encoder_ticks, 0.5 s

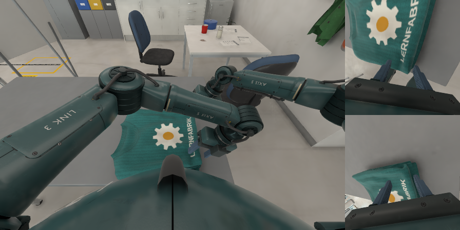R joints 80 36 -93 83 -79 61 45, 526 -102 920, 2 43 -90, -5 -90 -43, 59. L joints 85 -20 -105 78 -90 100 96, 318 -96 920, 3 42 -91, -4 -91 -42, 58. Torso joints 437. Base. Head 0 49. Camera 108 0 1362, 66 0 -75, 0 -100 0
2956,2458,985,2992,1147,2740,2556,59,3019,1826,850,2937,1029,3191,3135,58,437,0,0,2048,2048,2602

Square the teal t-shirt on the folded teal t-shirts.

3130,2370,964,2992,1136,2948,2693,110,3119,1979,1013,3144,1073,3167,3183,110,439,0,0,2048,2048,2601
